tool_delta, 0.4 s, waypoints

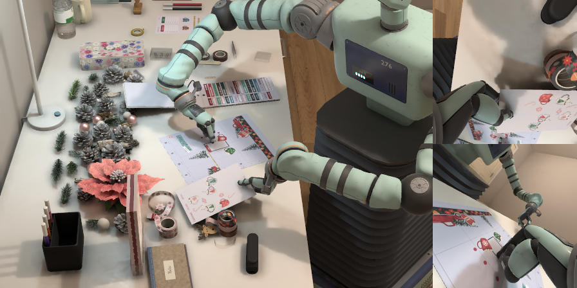R -10 1291 1561, 28 94 -21, 57 -34 -75, 0, tips 18 37 68, 15 39 104, 5 37 63. L 71 1248 1334, -86 34 38, -44 -86 -24, 0, tips 11 -35 103, 18 -40 105, 3 -43 105. Camera 1300, 0 64 77, 100 0 0

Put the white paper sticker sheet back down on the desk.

R502498500500500500500t500500500i499504501m500500500 L506495504500500500500t509464477i496527482m502515491
